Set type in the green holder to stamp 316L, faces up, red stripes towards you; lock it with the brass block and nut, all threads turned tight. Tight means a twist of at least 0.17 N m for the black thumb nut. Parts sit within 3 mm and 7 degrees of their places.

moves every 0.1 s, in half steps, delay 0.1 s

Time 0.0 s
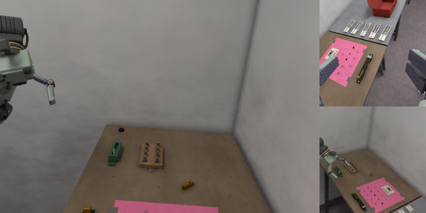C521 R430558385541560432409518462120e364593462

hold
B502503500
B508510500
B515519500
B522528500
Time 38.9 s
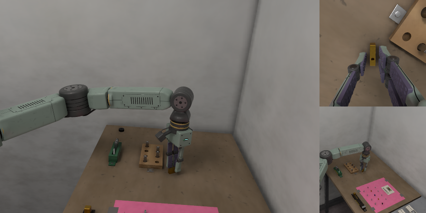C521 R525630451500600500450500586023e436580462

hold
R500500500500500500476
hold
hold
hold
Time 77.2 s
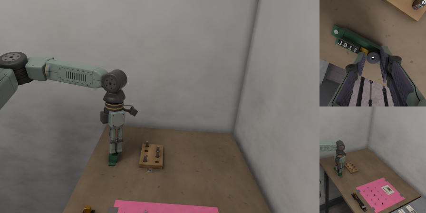C521 R468623466500600500556500417029e379560479

R500498500500378500500e498504502
R500498500500374500500
R500502500500376500500e500510504
R500500500502382500500e500506502
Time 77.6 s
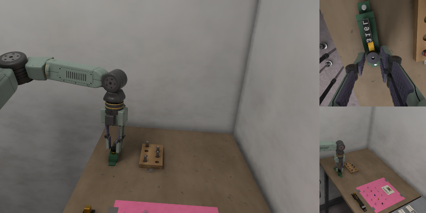C521 R468623466500600500600500501029e379560479

R500500498500424500500
R500500500500470500500
R500500500
hold
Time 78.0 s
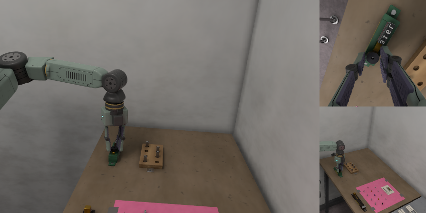C521 R468623466500600500590500544029e379560479

R500500500500500500471
hold
hold
hold
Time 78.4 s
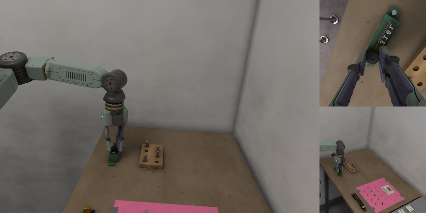C521 R468623466500600500590500544024e379560479

hold
hold
R502500500500508500500
R502498500500550500500
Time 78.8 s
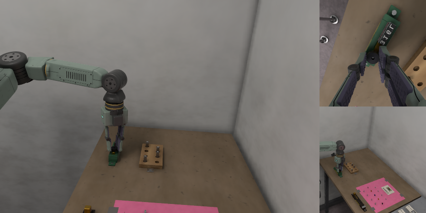C521 R468623466500600500590500544023e379560479

R502498500500594500500
R502498500500618500500
R500498500500624500500
R500498500500624500500
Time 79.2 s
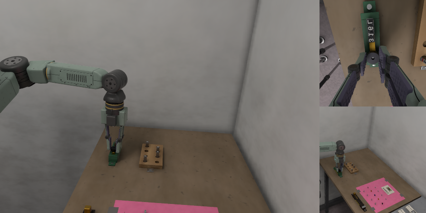C521 R468623466500600500598500481023e379564480

R500498500500626500500
R500498500500624500500e504534508
R500498500500624500500
R500498500500626500500
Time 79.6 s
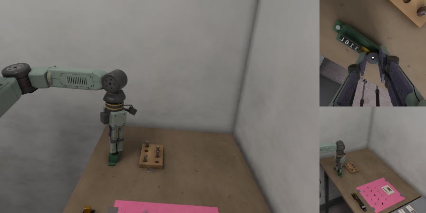C521 R468623466500600500537500407023e380572482

R500498500500624502500
R500498500500626502500
R500498500500626500500e500504500
R498500500500624500500e496490498
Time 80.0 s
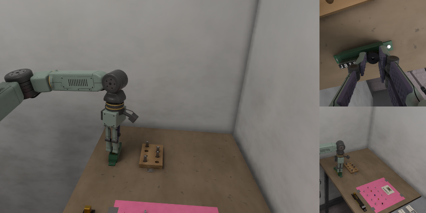C521 R468623465500600500461500408023e381576483

R500500500500622500500
R500500502500622502500
R500500502500624502500e502500500
R500500502500624500500e498488498
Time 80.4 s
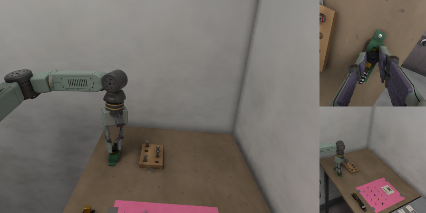C521 R468623465500600500404500471023e381576483

R500500502500618500510
R500500502500574500506
R500500500500532500500
hold
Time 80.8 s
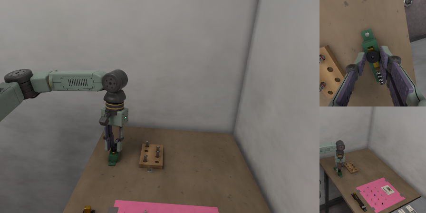C521 R468623466500600500407500536029e381576483

R500500500500492500500
R500500500500452500500
R500500500500406500500
R500500500500382500500
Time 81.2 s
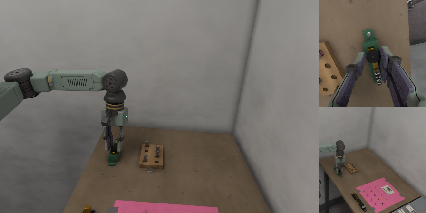C521 R468623466500600500401500517029e381575483

R500500500500376500500
R500500500500378500500
R500500500500378500500
R500500500500376500500
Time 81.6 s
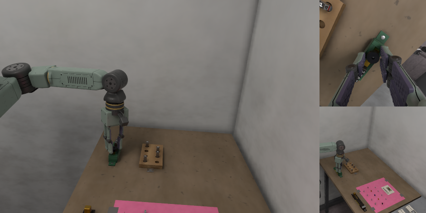C521 R468623465500600500424500435029e380570482

R500500502500378500500
R500498500500378500500
R498500500500378500500
R500500500500376500500
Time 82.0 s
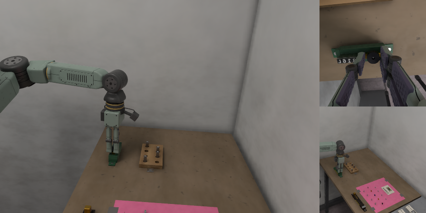C521 R468623466500600500501500400029e379564480

R500500500500378500500e498492498
R500498500500380500500e500498500
R500500498500378500500e500494498
R500500500502378500500e500500500
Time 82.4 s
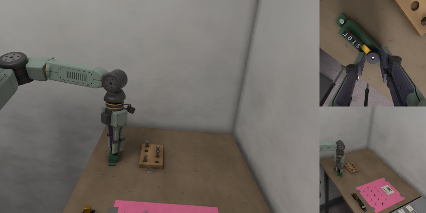C521 R468623466500600500577500436029e379561479

R500500500500376500500
R500500500500380500500e500504502
R498500500500384500500e500506502
R500502498500426500500
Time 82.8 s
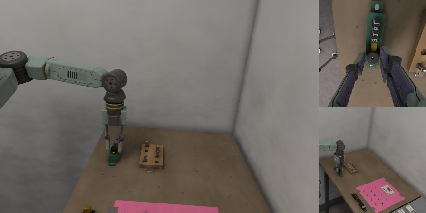C521 R468623466500600500597500526029e379561479

R500500500500468500500
hold
hold
R500500500500500500471
hold
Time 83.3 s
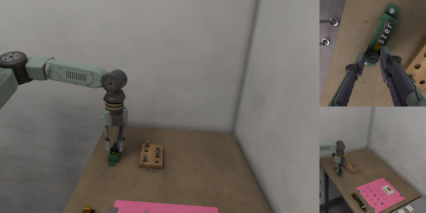C521 R468623466500600500592500539029e379560479

hold
hold
hold
hold
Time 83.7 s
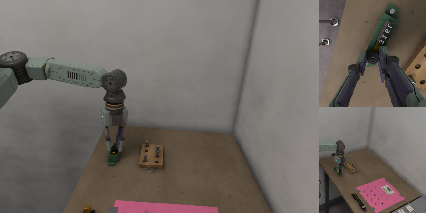C521 R468623465500600500592500540023e379560479

R500500500500508500500
R500500500500550500500
R500498500500594500500
R500498500500618500500
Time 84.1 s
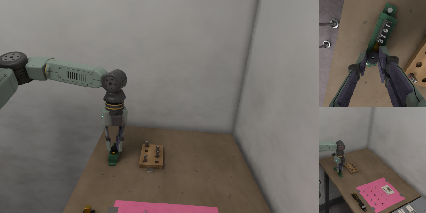C521 R468623465500600500598500518023e379563480

R500498500500622500500
R500498500500622500500
R500498500500622500500
R500498500500622500500
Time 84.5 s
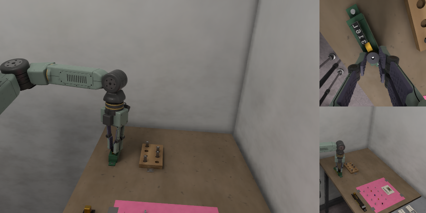C521 R468623466500600500584500445023e379567481

R500498500500624500500e504536508
R500498500500622500500
R500498500500624500500
R500498500500622500500
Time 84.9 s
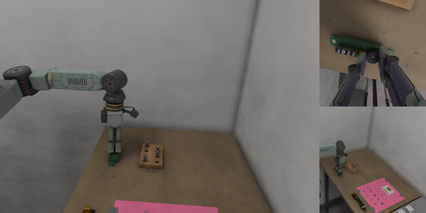C521 R468623466500600500501500400023e380575483

R500498500500622500500e504508500
R500498500500624502500e500488498
R500498502500622502500
R500498500500626500500
